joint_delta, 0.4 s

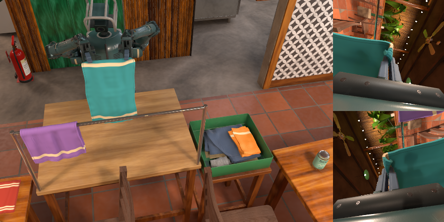R joints 124 19 -83 61 54 -49 -42, 679 -85 1352, 98 18 -2, -2 -1 -100, 5. L joints 140 16 -116 61 74 -36 -32, 682 93 1347, 99 -15 -4, 4 -1 100, 5. Torso joints 255. Base. Camera 1994 3 2242, -70 16 -69, 21 98 1

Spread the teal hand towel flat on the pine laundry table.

R452466471420476581503495 L420467495420462560504495 B500500500
